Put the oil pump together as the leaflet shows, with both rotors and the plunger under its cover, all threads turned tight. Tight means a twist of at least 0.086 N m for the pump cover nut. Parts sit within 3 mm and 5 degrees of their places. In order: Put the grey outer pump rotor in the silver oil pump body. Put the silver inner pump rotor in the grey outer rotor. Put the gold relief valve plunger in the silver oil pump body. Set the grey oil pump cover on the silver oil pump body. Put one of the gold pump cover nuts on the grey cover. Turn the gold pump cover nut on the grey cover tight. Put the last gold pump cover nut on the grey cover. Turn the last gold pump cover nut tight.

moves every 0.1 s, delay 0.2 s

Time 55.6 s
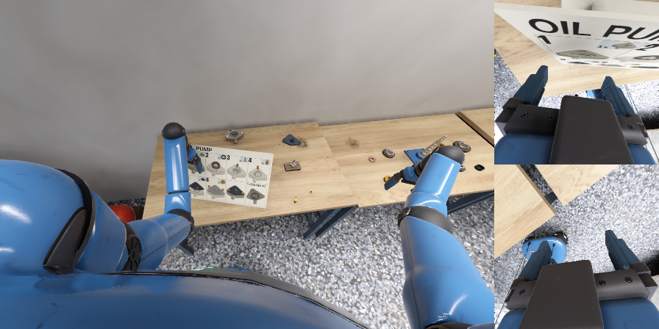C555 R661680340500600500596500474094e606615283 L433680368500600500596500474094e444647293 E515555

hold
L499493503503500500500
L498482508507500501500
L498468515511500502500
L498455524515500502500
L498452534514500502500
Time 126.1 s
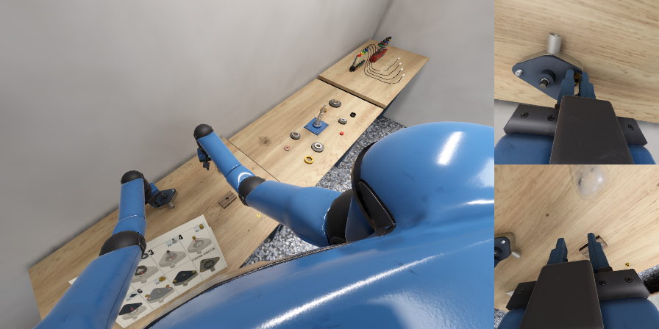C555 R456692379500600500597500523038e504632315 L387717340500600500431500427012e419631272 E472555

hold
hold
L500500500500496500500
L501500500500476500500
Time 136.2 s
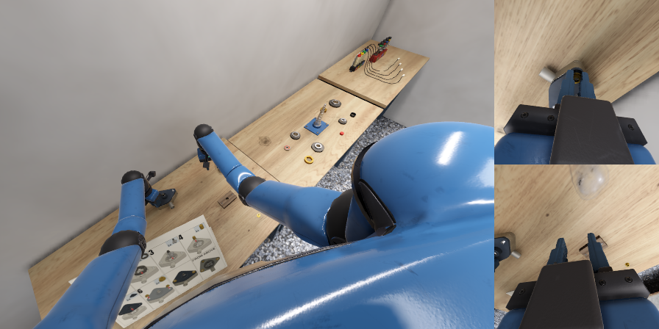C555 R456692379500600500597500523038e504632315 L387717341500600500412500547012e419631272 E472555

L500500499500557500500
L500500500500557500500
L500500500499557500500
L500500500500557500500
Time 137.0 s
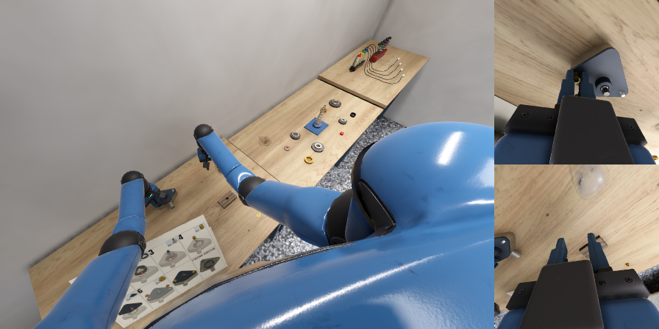C555 R456692379500600500597500523038e504632315 L387717341500600500561500579012e419631273 E472555

L500500500500557500500
L500500500500557500500
L500500500500557500500
L500500500500557500500
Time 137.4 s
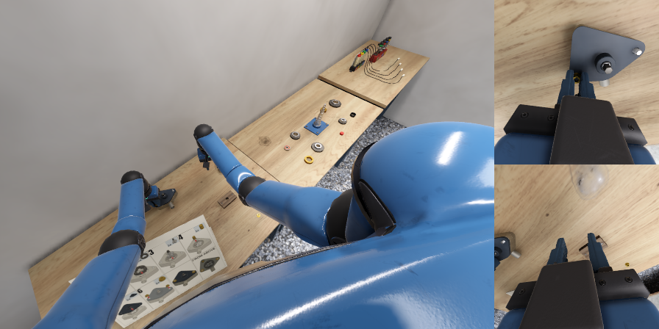C555 R456692379500600500597500523038e504632315 L387717341500600500600500504012e419631273 E472555

L500500500500557500500
L500500500500557500500
L500500500500557500500
L500500500500557500500
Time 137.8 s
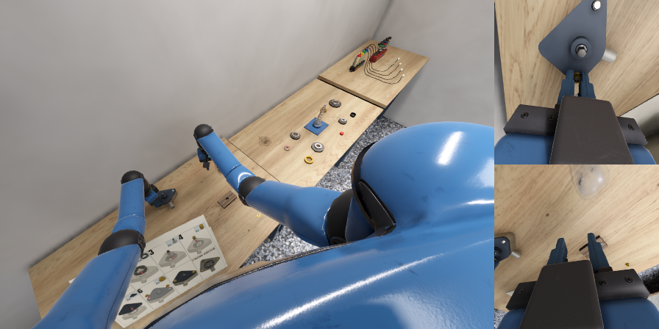C555 R456692379500600500597500523038e504632315 L387717341500600500567500426012e419630273 E472555

L500500500500557500500
L500500500500557500500
L500500500500557500500
L500500500500553500500
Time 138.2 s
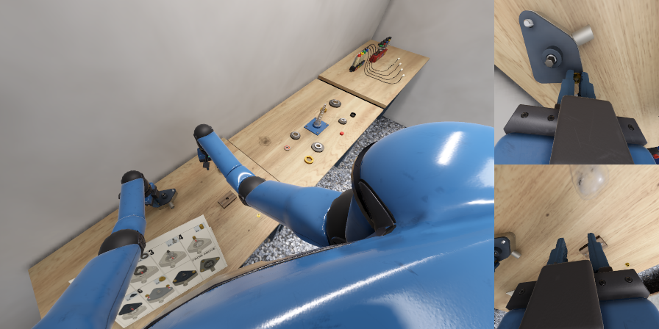C555 R456692379500600500597500523038e504632315 L387717341500600500487500401012e419630273 E472555

L500500500500533500500
hold
hold
L500500499500500500500
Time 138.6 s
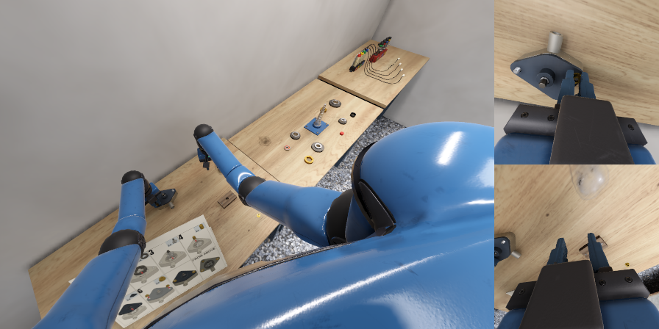C555 R456692379500600500597500523038e504632315 L387717341500600500432500427012e419630273 E472555

hold
hold
L500500500500500500510
L500500500500500500508
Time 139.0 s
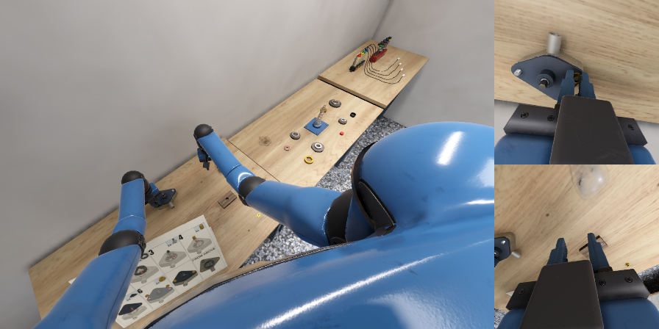C555 R456692379500600500597500523038e504632315 L387717341500600500432500427012e419631272 E472555

hold
hold
L500499500500496500500
L500499500500476500500
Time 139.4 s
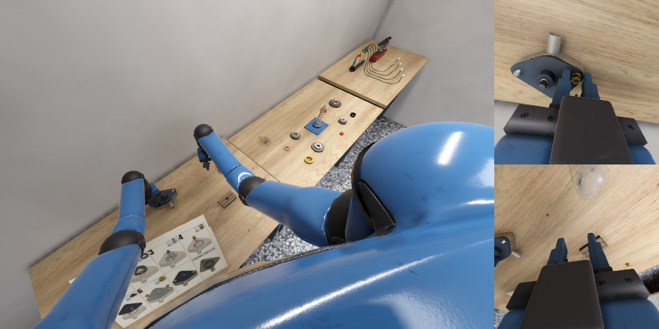C555 R456692379500600500597500523038e504632315 L387718341500600500432500427020e419630273 E472555

L501500499500454500500
L500500500500445500500
L500499500500444500500
L500499500500443500500
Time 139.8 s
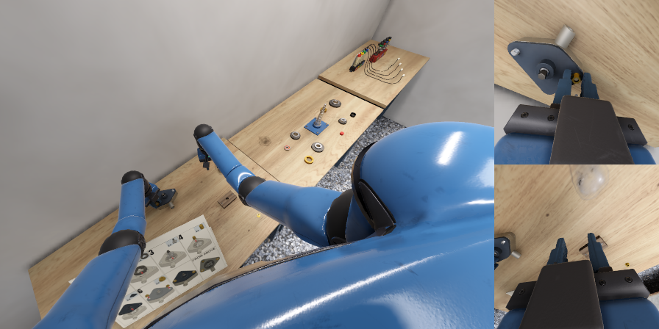C555 R456692379500600500597500523038e504632315 L387718341500600500483500402020e419630273 E472555

L500500499500443500500
L500500500500443500500
L500500500500443500500
L500499500500443500500
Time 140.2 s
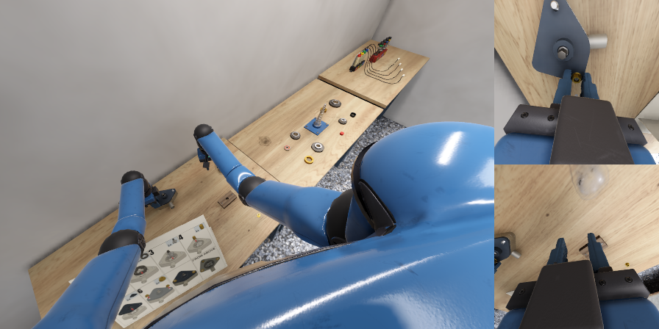C555 R456692379500600500597500523038e504632315 L387718341500600500564500423020e419630273 E472555

L500499499500443500500
L501500499500443500500
L501500500500443500500
L500499500500443500500
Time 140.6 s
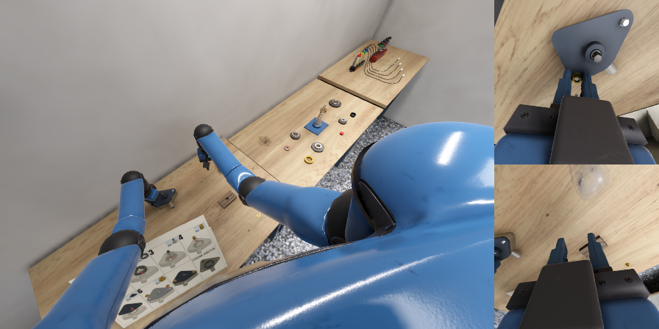C555 R456692379500600500597500523038e504632315 L387718340500600500600500500020e419631273 E472555

L500499500500443500500
L500500500500443500500
L500500500500443500500
L500500500500443500500
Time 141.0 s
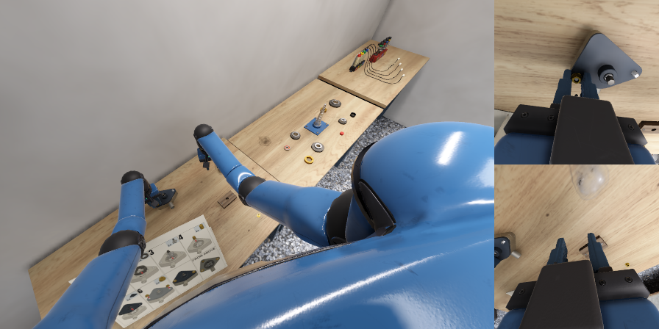C555 R456692379500600500597500523038e504632315 L387718341500600500564500577020e419631273 E472555

L500500500500443500500
L500499500500443500500
L500499500500443500500
L500500499500443500500
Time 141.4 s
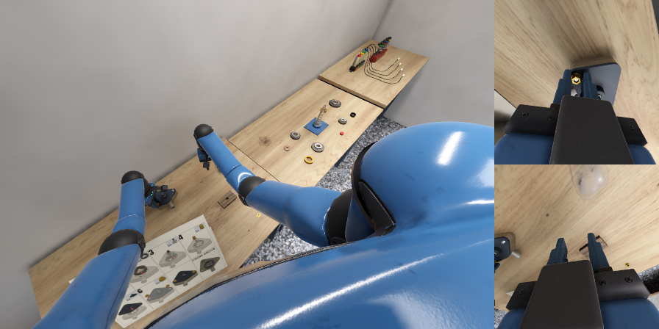C555 R456692379500600500597500523038e504632315 L387718341500600500483500598020e419630273 E472555

L500500499500443500500
L501500500500443500500
L500499500500447500480
L500499500500467501500
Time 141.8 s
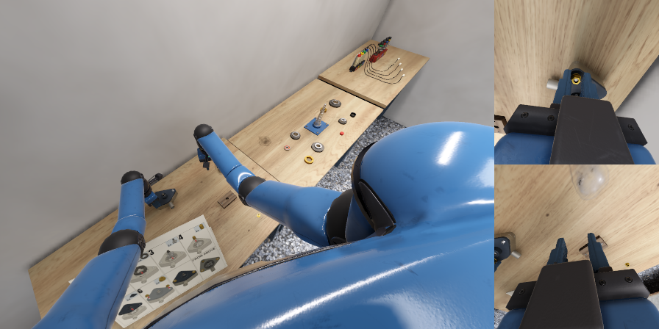C555 R456692379500600500597500523038e504632315 L387718341500600500413500550020e419630273 E472555

hold
L500500500500499500500
L500500500500504500500
L500500500500524500500
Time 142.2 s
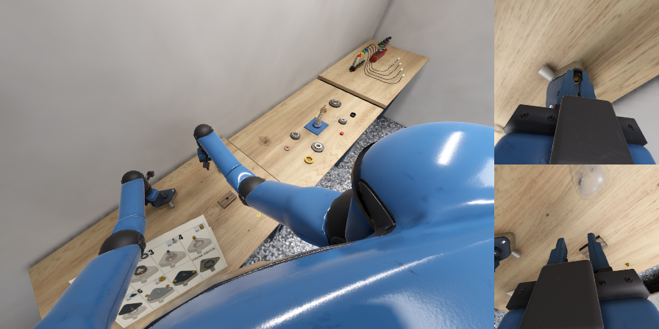C555 R456692379500600500597500523038e504632315 L387717341500600500403500523012e419630273 E472555

L501500500500546500500
L501500500500555500500
L501500500500557500500
L500500500500557499500
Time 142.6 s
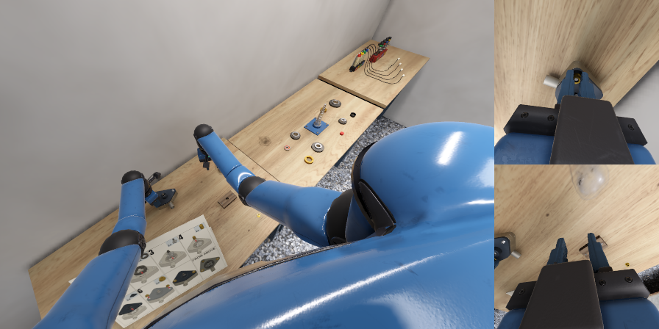C555 R456692379500600500597500523038e504632315 L387717341500600500431500572012e419631273 E472555

L500500499500557499500
L501500499500557500500
L501500499500557500500
L501500499500557500500
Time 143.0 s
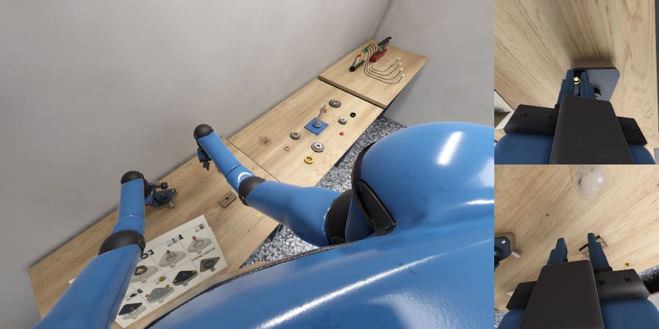C555 R456692379500600500597500523038e504632315 L387718341500600500511500599012e419631272 E472555

L501500499500557500500
L501500499499557500500
L501500499499557500500
L501500499500557500500
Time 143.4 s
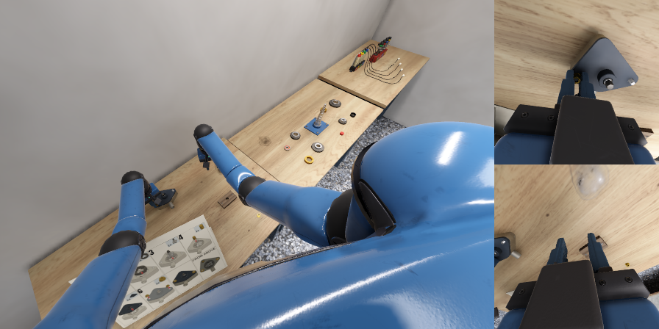C555 R456692379500600500597500523038e504632315 L387718341500600500583500555012e419631273 E472555

L500500499500557500500
L500500499500557500500
L500500499500557500500
L500500499500557500500
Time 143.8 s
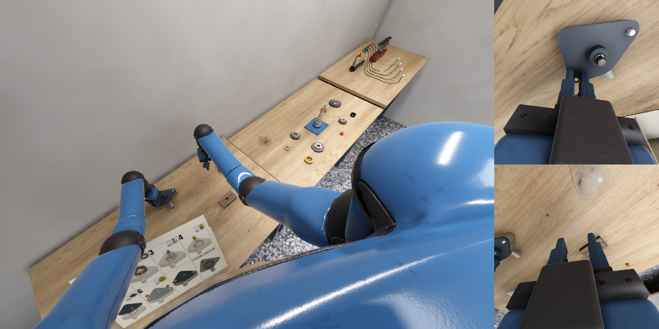C555 R456692379500600500597500523038e504632315 L387718341500600500592500461012e419631272 E472555

L500500499500557500500
L500500499500557500500
L500500499500557500500
L500500499500557500500
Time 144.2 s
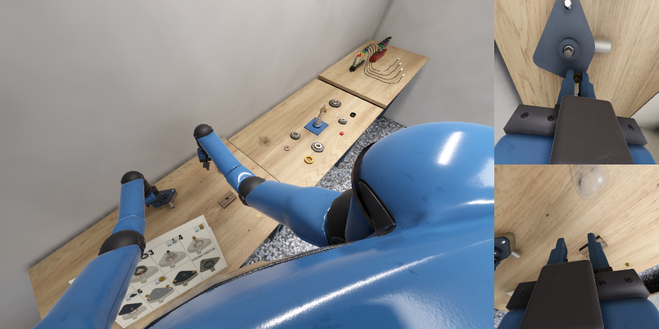C555 R456692379500600500597500523038e504632315 L387718341500600500540500408012e419631272 E472555

L500500499500557500500
L500500500500557500500
L500500500500553500500
L500500500500533500500
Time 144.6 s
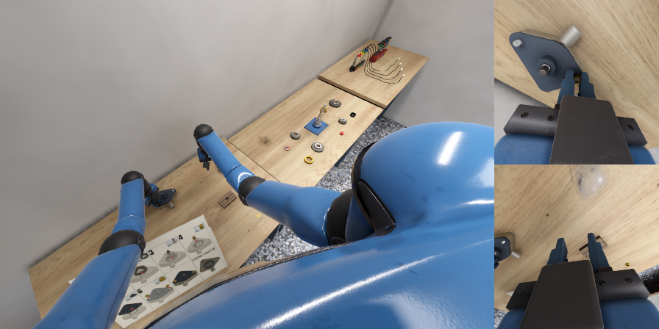C555 R456692379500600500597500523038e504632315 L387718341500600500456500410012e418630273 E472555

L500500500500511500500
hold
hold
L500500500500500500510
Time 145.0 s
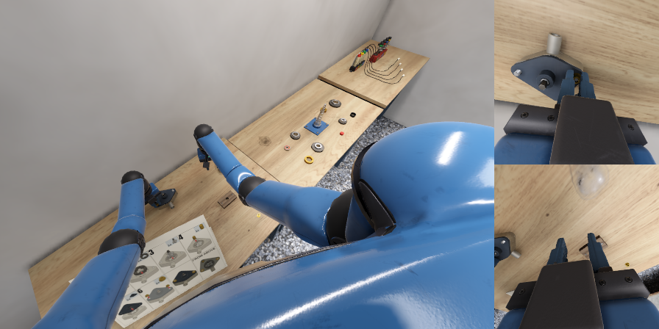C555 R456692379500600500597500523038e504632315 L387718341500600500432500427012e418630273 E472555

L500500500500500500508
hold
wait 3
L500500499500487500500
L500500499500464500500
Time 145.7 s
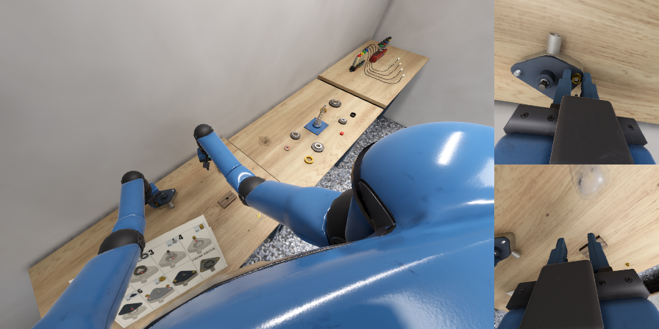C555 R456692379500600500597500523038e504632315 L387718341500600500432500427020e419630273 E472555

L500499500500449501500
L500499500500444501500
L501500500500443500500
L500500500500443500500
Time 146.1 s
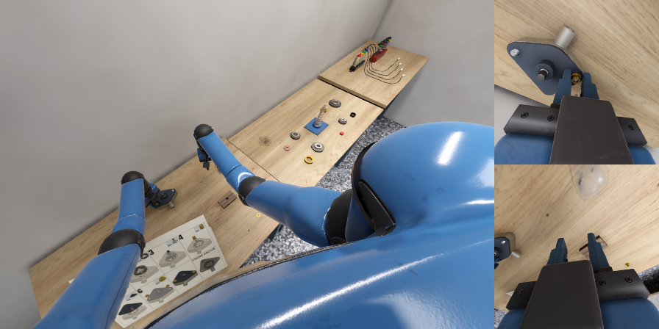C555 R456692379500600500597500523038e504632315 L387718341500600500482500402020e419630273 E472555

L500499500500443500500
L500499499500443500500
L500500499500443500500
L500500500500443500500
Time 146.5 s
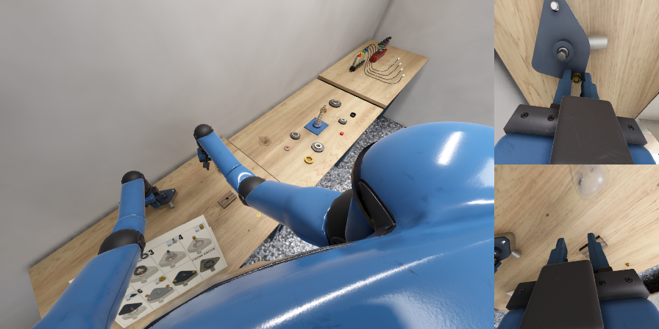C555 R456692379500600500597500523038e504632315 L387718341500600500564500423020e419630273 E472555

L500499500500443500500
L500499500500443500500
L500500500500443500500
L500500500500443500500
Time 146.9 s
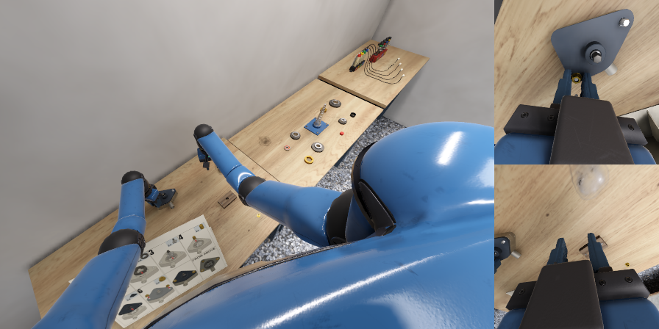C555 R456692379500600500597500523038e504632315 L387718341500600500600500500020e419630273 E472555

L500500500500443500500
L501500499500443500500
L501499499500443500500
L500499500500443500500
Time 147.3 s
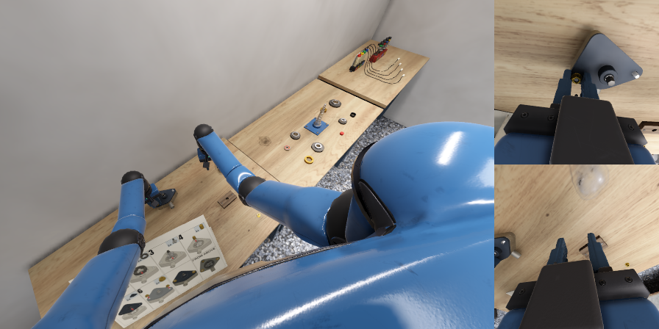C555 R456692379500600500597500523038e504632315 L387718341500600500565500576020e419630273 E472555

L500499501500443500500
L500500500500443500500
L500500499500443501500
L500500499500443501500
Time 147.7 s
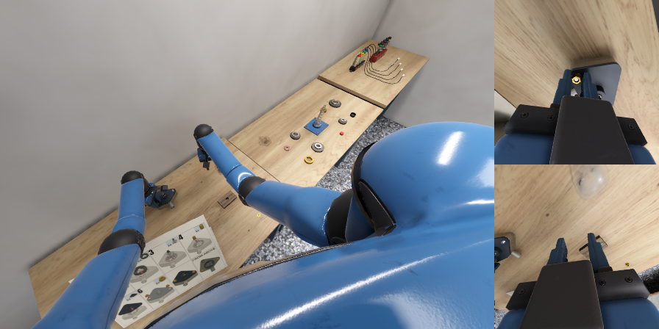C555 R456692379500600500597500523038e504632315 L387718341500600500472500596020e418630273 E472555

L501500500500443500500
L500499500500443500500
L500499500500456500480
L500500500500479500500
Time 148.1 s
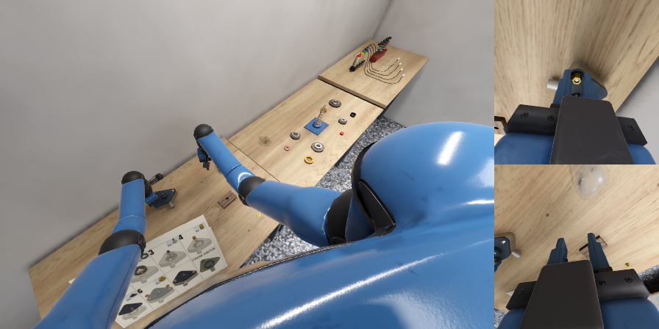C555 R456692379500600500597500523038e504632315 L387718341500600500414500550020e419630273 E472555

hold
hold
hold
hold
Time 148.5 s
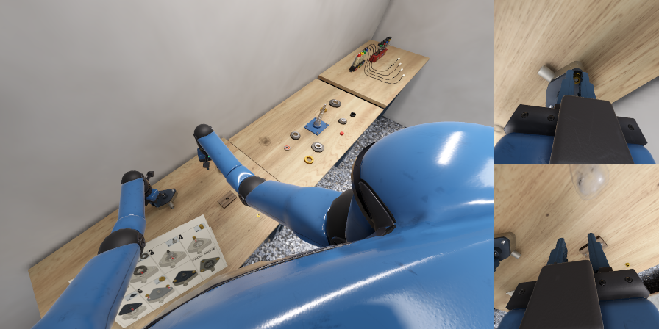C555 R456692379500600500597500523038e504632315 L387718341500600499403500523012e419630273 E472555

L500500500500513500500
L500500500500536500500
L500500500500552500500
L500500500500556500500
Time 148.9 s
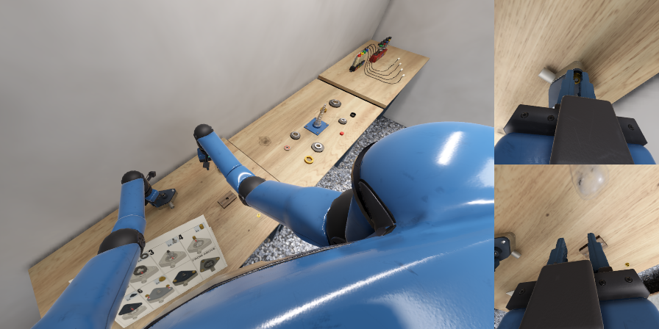C555 R456692379500600500597500523038e504632315 L387718341500600499412500547012e418630273 E472555

L500500500500557500500
L500500500500557500500
L501500500500557500500
L501500499500557500500
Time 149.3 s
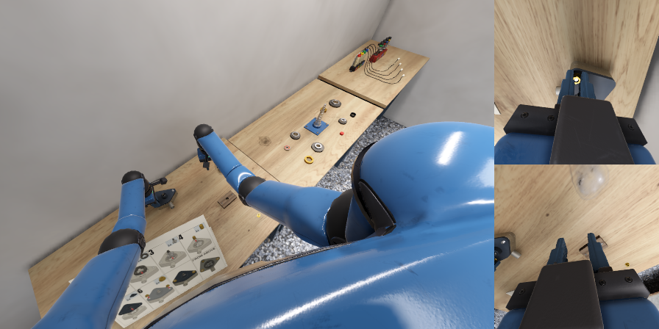C555 R456692379500600500597500523038e504632315 L387718341500600500479500598012e419630273 E472555

L500500499500557499500
L500500499500557499500
L500500499500557500500
L500500500500557500500
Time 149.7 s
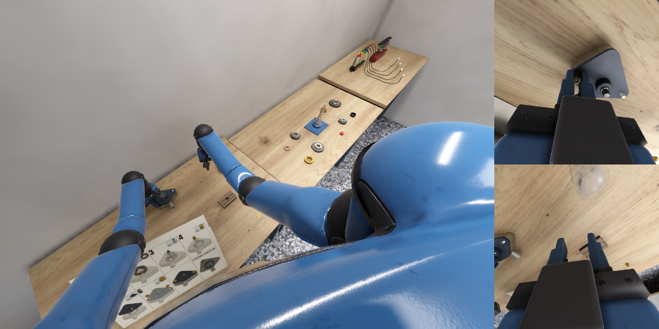C555 R456692379500600500597500523038e504632315 L387718341500600500561500579012e419630273 E472555

L500500500500557500500
L500500499500557500500
L500500499500557500500
L500500499500557500500
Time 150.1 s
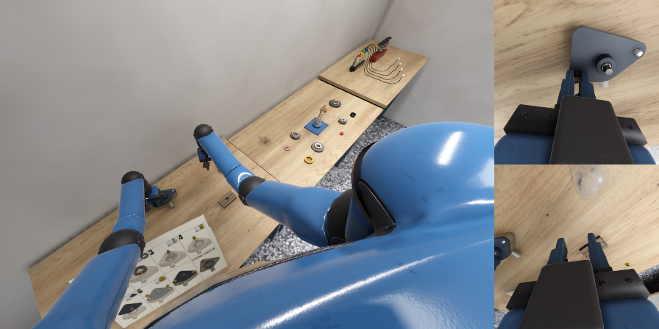C555 R456692379500600500597500523038e504632315 L387718341500600500600500504012e418630273 E472555

L500500499500557500500
L500500499500557500500
L500500500500557500500
L500500500500557500500
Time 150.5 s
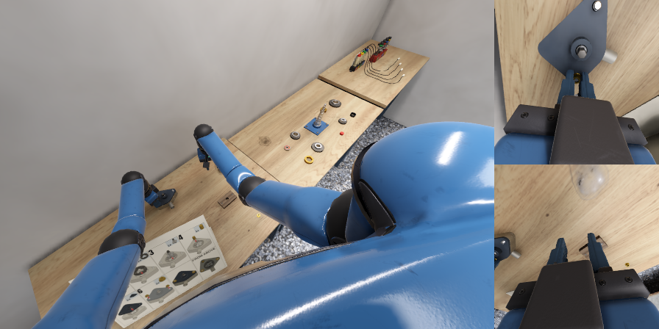C555 R456692379500600500597500523038e504632315 L387718341500600500567500426012e418630273 E472555

L500500500500557500500
L500500499500557500500
L500500499500557500500
L500500499500557500500
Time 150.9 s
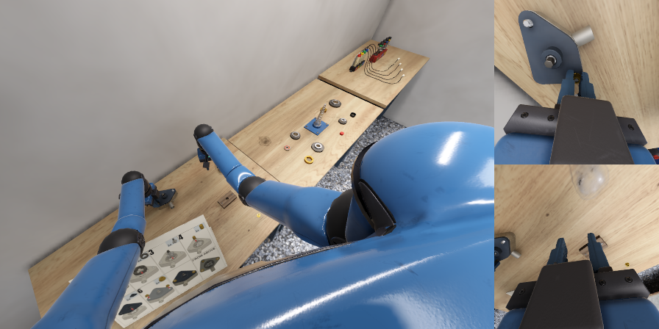C555 R456692379500600500597500523038e504632315 L387718341500600500487500401012e418630273 E472555

L500500500500544500500
L500500500500521500500
hold
hold
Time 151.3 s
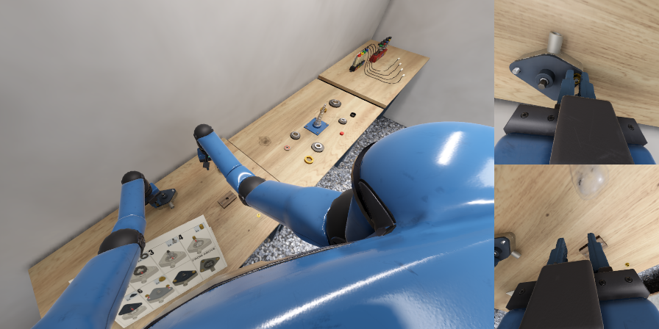C555 R456692379500600500597500523038e504632315 L387718341500600500432500427012e418630273 E472555

L500500500500500500510
L500500500500500500508
hold
hold
hold
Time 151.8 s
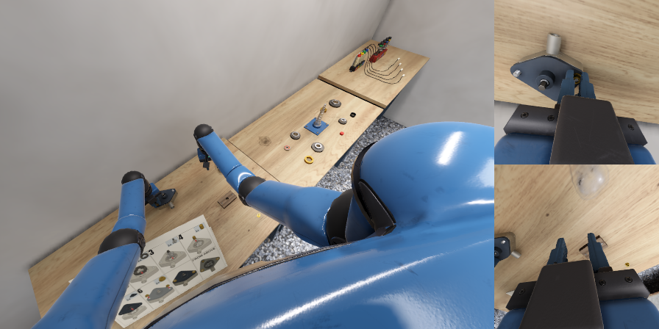C555 R456692379500600500597500523038e504632315 L387718341500600500431500427020e418630273 E472555

hold
L500499499500496500500
L500499499500477500500
L500500499500456500500
L500500500500447500500
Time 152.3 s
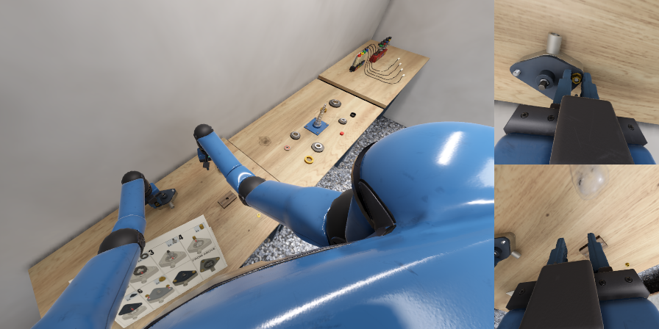C555 R456692379500600500597500523038e504632315 L387718341500600500437500422020e419630273 E472555

L500499500500446500500
L500499500500445500500
L501500500500445500500
L501500500500445501500
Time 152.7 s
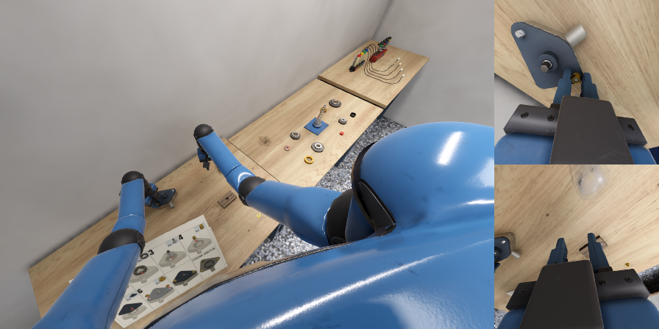C555 R456692379500600500597500523038e504632315 L387718341500600500511500401020e418630273 E472555

L501500500500445501500
L500500500500446500500
L500499500500450500480
L500499500500468500500
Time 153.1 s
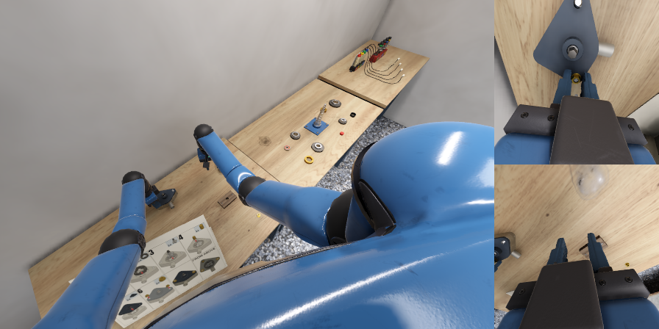C555 R456692379500600500597500523038e504632315 L387718341500600500582500442020e419630273 E472555

L500500499
hold
hold
hold
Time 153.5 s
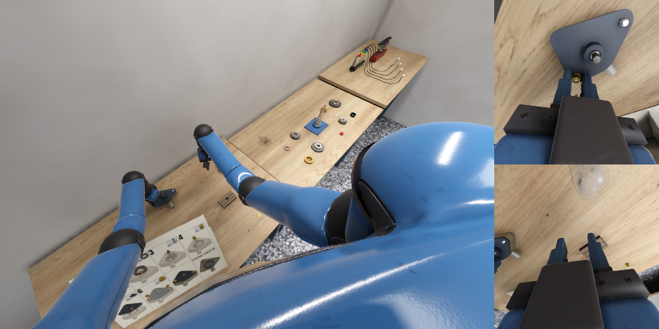C555 R456692379500600500597500523038e504632315 L387718341500600500597500477017e419630273 E472555

L500499500500503500500
L500499500500521500500
L500500500500540500500
L500500500500548500500
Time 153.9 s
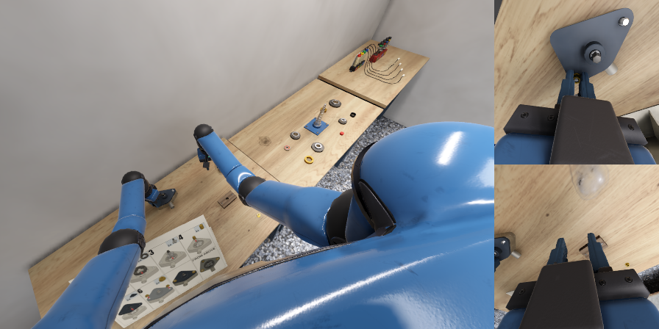C555 R456692379500600500597500523038e504632315 L387718341500600500596500471012e419630273 E472555

L500500500500549500500
L501500500500550500500
L501500500500548500500
L501500500500536500500
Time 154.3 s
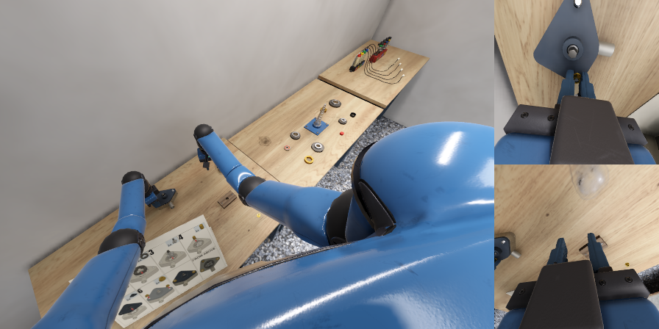C555 R456692379500600500597500523038e504632315 L387718341500600500552500415012e419630273 E472555

L501500499500524500500
L501500499500519500500
L501500499500518500500
L501500499500518500500
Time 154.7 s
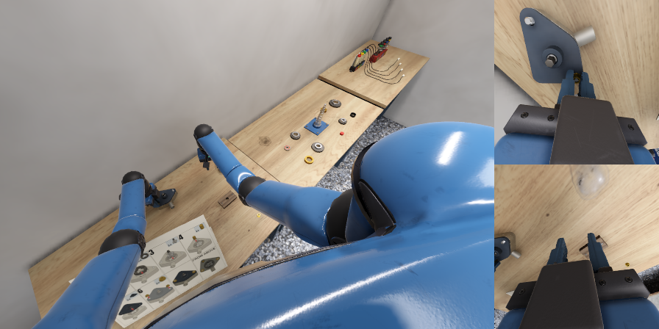C555 R456692379500600500597500523038e504632315 L387718341500600500505500400012e419631273 E472555

L501499499500517500500
L500499499500511499500
hold
L500500500500501500500
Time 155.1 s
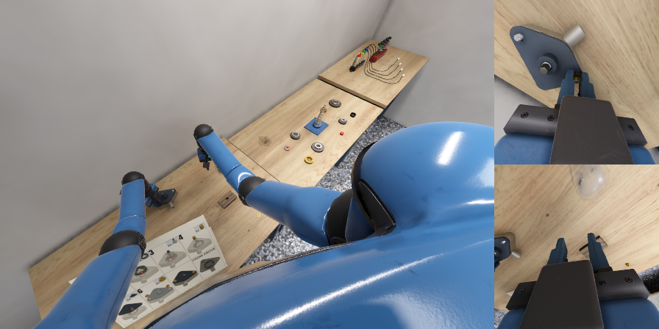C555 R456692379500600500597500523038e504632315 L387718340500600500480500402012e419631272 E472555

hold
hold
L500499500500500500510
L500499500500500500508
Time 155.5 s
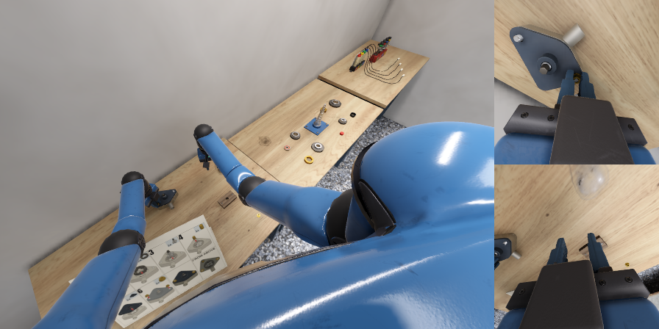C555 R456692379500600500597500523038e504632315 L387718341500600500479500402012e419630273 E472555

hold
hold
hold
hold
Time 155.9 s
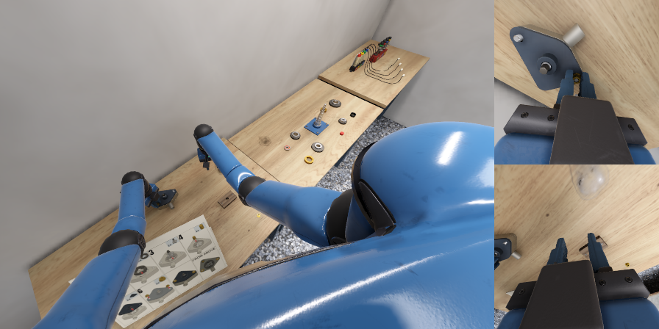C555 R456692379500600500597500523038e504632315 L387718341500600500479500402022e419631273 E472555

R502500499500499500497
R510502492500494500500 L500495500
R520504483500487500500 L499489500500499500500
R532510472500479500500 L494484497500494500500
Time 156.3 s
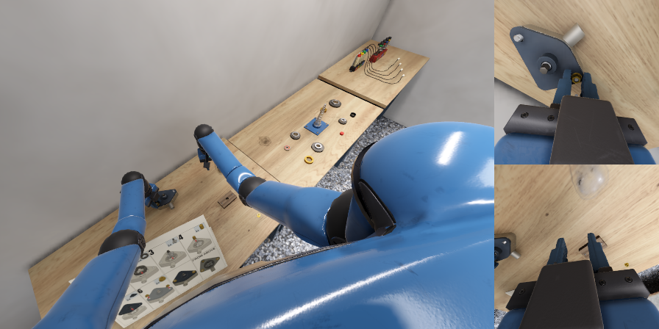C555 R458693377500600500596500527038e506634313 L387717341500600500479500402020e419631272 E472555

R541516464500473500500 L486480494500487500500
R545520460500473500497 L478475492500482500500
R546522460500475499496 L473473492500480500500
R545524461500476499500 L476480493499481500500
